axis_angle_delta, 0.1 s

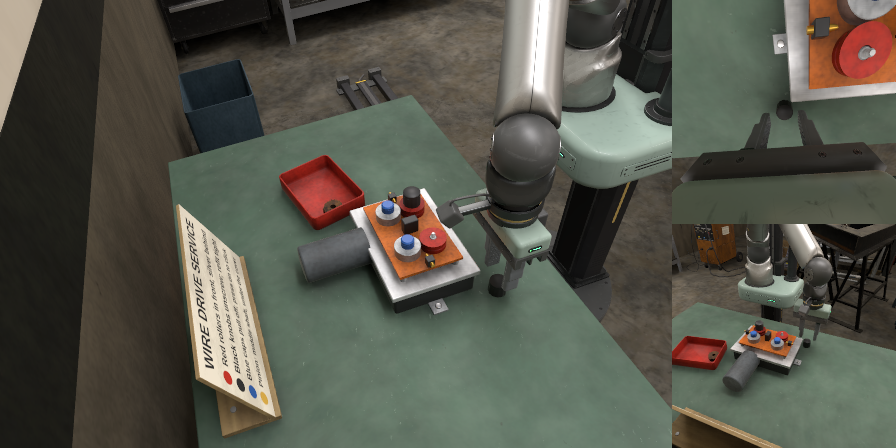R 425 376 52, 0 0 -100, 0 -100 0, 39. Camera 727 765 648, -13 -69 -71, -95 30 -12

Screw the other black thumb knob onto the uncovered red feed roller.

position: 0.1 -0.1 0.0; rotation: -0.35 0.37 0.86 0.1
